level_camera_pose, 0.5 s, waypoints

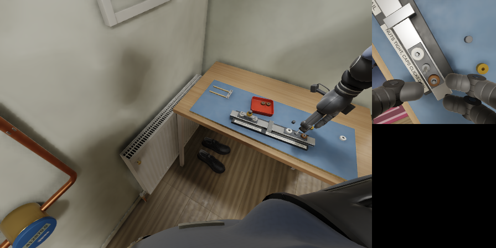R 491 500 388, -1 100 1, 87 0 49, 25, tips 0 -24 159, 15 23 161, -15 23 160. Base. Camera 607, 0 78 62, 100 -1 0
R623625347499600501587500549025t500500500i500500500m500500500 B500500500

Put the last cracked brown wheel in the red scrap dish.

R626625344500600500584500554025i500499500
